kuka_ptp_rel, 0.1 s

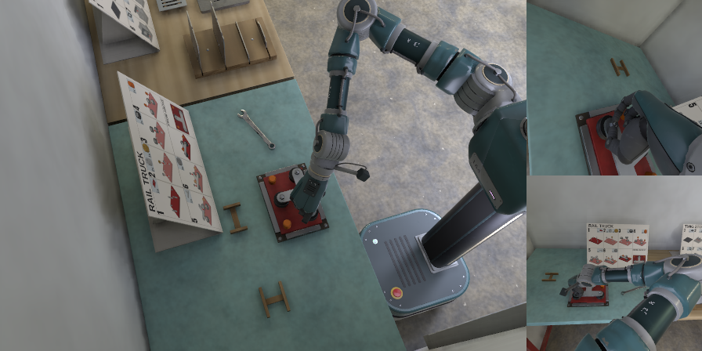R joints 99 55 -123 119 58 -33 38, 481 -100 50, 0 -1 -100, 73 68 0, 2, tips 18 34 106, 20 57 108, 7 45 63, -11 42 56, -22 42 51. Torso joints 717. Base. Camera 731 291 1245, -12 -40 -91, -96 29 0

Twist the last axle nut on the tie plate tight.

PTP_REL {A1 -2.66, A2 -0.56, A3 2.90, A4 1.74, A5 -5.39, A6 -7.09, A7 10.75}
GRIP(0.0)
